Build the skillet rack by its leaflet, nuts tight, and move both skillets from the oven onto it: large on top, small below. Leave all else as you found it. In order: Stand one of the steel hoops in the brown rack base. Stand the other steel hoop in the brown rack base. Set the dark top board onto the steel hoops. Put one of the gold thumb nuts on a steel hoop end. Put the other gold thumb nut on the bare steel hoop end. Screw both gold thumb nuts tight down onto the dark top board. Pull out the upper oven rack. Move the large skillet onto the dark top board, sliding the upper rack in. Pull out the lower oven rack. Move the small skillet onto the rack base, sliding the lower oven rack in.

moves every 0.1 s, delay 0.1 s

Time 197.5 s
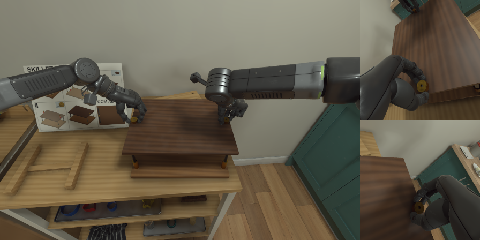C543 R542607366500600500558500582024t516526624i524564625m506566626r490543556l478542551e591533307 L458607366500600500411500454024t515472624i523433625m507434625r490457556l478458551e392545296 E500544

R501499499500463501500t499496500i500506500r500500503l501497503e529498484 L501499499500465500500i500497500
R501499499501464500500t498496500r500499504l501497504 L501499499500466500500i500497500m500497500
R500499500501467500500t499500500r500500505l500499504 L502499499500467500500
R500500499500470501500r500498505l500500503 L502500498500468500500t500501500i501500500r500502504l500502504e505486501
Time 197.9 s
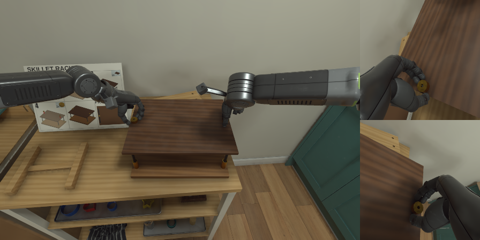C543 R542607366500600500512500599032t515523624i524569625m506570625r490542561l478540555e602534301 L458607366500600500442500419029t515474624i523430625m507431625r490457556l478458551e391534293 E500544

R501499499500471501500r500500504l500500502 L501500498500466500500i501500500m500499500e503501503
R501499498500471500500r500500502l501500502 L500499499500463500500i500501500r500501504
R500499499500470500500r500500502 L500499500500459500500l501500501
R500499499500471500500l500500502e510502492 L500499501501457500500i499500500
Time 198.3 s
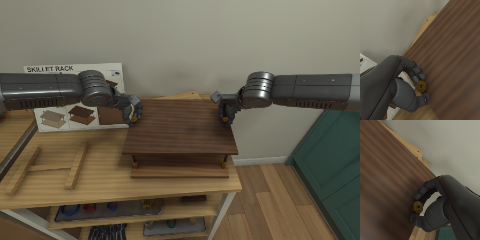C543 R542607366500600499471501596031t515524624i524569625m506570625r490541564l479540557e609535296 L458607366500600500490500400029t515475624i524431625m507431625r490459560l478460554e394534296 E500544

R501499500501478500500l500500502 L501499501501465500500
R501499499501489500500r500499501 L501499499500481500500
Rr500499501
hold
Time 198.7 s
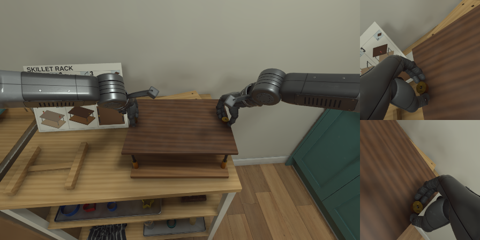C543 R542607366500600500457500590030t515524624i524569625m506570625r490540566l478539559e610536294 L458607366500600500515500401029t515475624i523431625m507430625r490459560l478460554e398534299 E500544

R499499499500500500500 L499499499
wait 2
Lr500500502l500500501
hold
R500499498 L500499498
